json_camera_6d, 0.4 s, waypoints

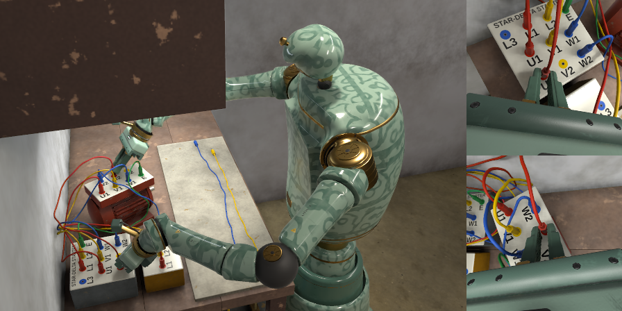R -362 37 1449, -59 78 19, -42 -50 76, 12. L -290 277 1224, -58 47 66, 43 -51 74, 12. Base. Camera 1020, 0 -83 -56
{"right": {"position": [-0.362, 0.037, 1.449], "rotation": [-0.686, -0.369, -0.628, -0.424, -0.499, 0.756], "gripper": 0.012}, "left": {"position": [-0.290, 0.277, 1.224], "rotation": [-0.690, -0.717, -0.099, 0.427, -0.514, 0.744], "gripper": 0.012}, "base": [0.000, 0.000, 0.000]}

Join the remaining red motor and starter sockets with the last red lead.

{"right": {"position": [-0.362, 0.045, 1.454], "rotation": [-0.697, -0.352, -0.624, -0.424, -0.500, 0.755], "gripper": 0.000}, "left": {"position": [-0.290, 0.285, 1.229], "rotation": [-0.702, -0.707, -0.086, 0.427, -0.513, 0.744], "gripper": 0.000}, "base": [0.000, 0.000, 0.000]}
